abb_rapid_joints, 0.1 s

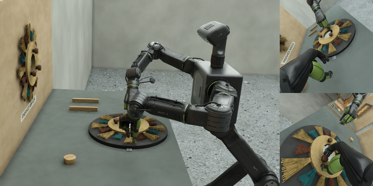R joints 107 41 -114 112 116 -40 -32, 403 -60 904, 0 -1 -100, 4 100 -1, 34, tips 15 22 125, 23 71 125, 6 71 125, -10 40 66, -22 39 60. L joints 102 73 -100 104 121 -64 -51, 428 280 942, 0 0 -100, -26 96 0, 35, tips 16 -22 124, 23 -72 126, 7 -72 125, -10 -41 66, -21 -39 60. Torso joints 358. Base. Camera 508 1628 1580, -7 -95 -31, -100 6 6
T_ROB_R: MoveAbsJ [106.9,41.3,-114.3,111.7,116.2,-40.3,-31.8], vmax, fine, tool0;
T_ROB_R: g_MoveTo 33.7;
T_ROB_R: Set_thumb [14.8,22.2,124.6];
T_ROB_R: Set_index [23.4,70.8,125.2];
T_ROB_R: Set_middle [6.1,70.9,125.1];
T_ROB_R: Set_ring [-10.2,40.4,66.2];
T_ROB_R: Set_little [-21.6,39.2,59.8];
T_ROB_L: MoveAbsJ [101.9,72.9,-100.4,103.7,121.4,-64.2,-50.9], vmax, fine, tool0;
T_ROB_L: g_MoveTo 34.7;
T_ROB_L: Set_thumb [15.6,-22.0,124.3];
T_ROB_L: Set_index [23.4,-71.8,125.8];
T_ROB_L: Set_middle [6.6,-71.6,125.4];
T_ROB_L: Set_ring [-10.0,-40.6,66.3];
T_ROB_L: Set_little [-21.0,-39.3,59.6];
Set_torso [358.5];
Set_base [0.0,0.0,0.0];

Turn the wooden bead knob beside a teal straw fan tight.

T_ROB_R: MoveAbsJ [99.4,37.9,-105.4,102.0,126.6,-56.4,-59.1], vmax, fine, tool0;
T_ROB_R: g_MoveTo 33.5;
T_ROB_R: Set_thumb [14.9,22.6,124.1];
T_ROB_R: Set_index [23.4,70.5,125.1];
T_ROB_R: Set_middle [6.0,70.2,125.1];
T_ROB_R: Set_little [-21.4,39.3,60.0];
T_ROB_L: Set_thumb [15.4,-22.2,124.3];
T_ROB_L: Set_index [24.1,-72.0,125.8];
T_ROB_L: Set_middle [6.6,-71.5,125.4];
T_ROB_L: Set_little [-20.7,-39.3,59.7];
Set_base [-0.1,0.0,0.0];
